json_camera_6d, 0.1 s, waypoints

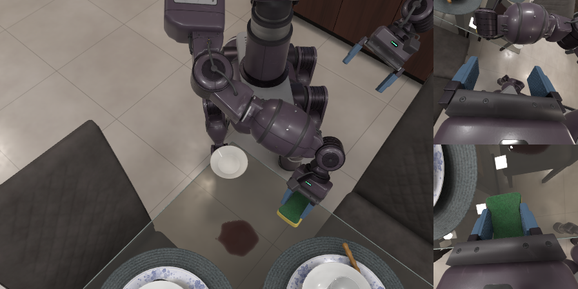R 211 162 1080, -39 81 44, -76 -55 35, 51. L 353 -170 970, -62 73 28, -76 -65 0, 94. Camera 1038, 0 -53 -85
{"right": {"position": [0.211, 0.162, 1.080], "rotation": [-0.529, 0.200, -0.825, -0.755, -0.555, 0.350], "gripper": 0.051}, "left": {"position": [0.353, -0.170, 0.970], "rotation": [-0.185, 0.213, -0.959, -0.763, -0.647, 0.003], "gripper": 0.094}}

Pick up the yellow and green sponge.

{"right": {"position": [0.184, 0.154, 1.065], "rotation": [-0.532, 0.205, -0.821, -0.755, -0.553, 0.352], "gripper": 0.050}, "left": {"position": [0.352, -0.170, 0.969], "rotation": [-0.191, 0.217, -0.957, -0.769, -0.640, 0.009], "gripper": 0.094}}
